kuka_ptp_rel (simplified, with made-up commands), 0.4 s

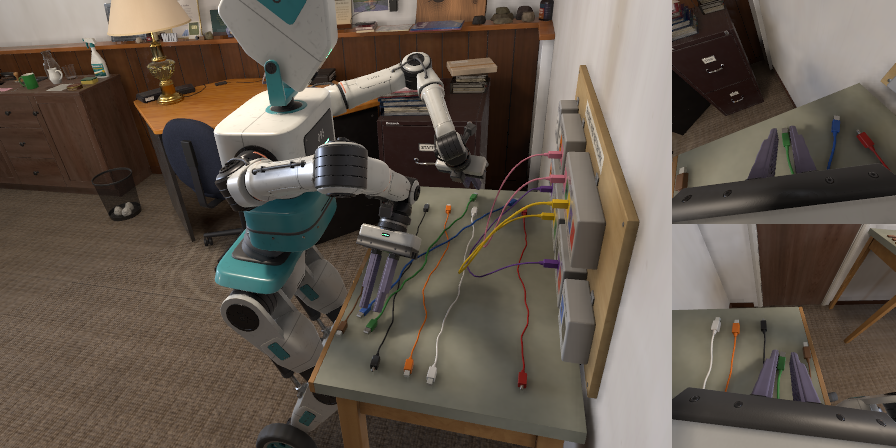R joints 114 26 -130 118 -77 97 6, 323 -286 58, -18 -65 -74, -97 26 0, 22. L joints 105 28 -120 101 -106 99 -35, 496 291 58, 19 64 -74, 96 -29 0, 22. Torso joints 289. Base. Camera 562 -1076 769, -30 80 -52, 95 29 -11

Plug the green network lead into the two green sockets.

R: PTP_REL {A1 -3.45, A2 -1.12, A3 -1.33, A4 -1.31, A5 -2.65, A6 -1.99, A7 1.20}
L: PTP_REL {A1 -2.85, A2 -0.87, A3 -1.13, A4 -1.06, A5 -1.92, A6 -1.70, A7 1.57}
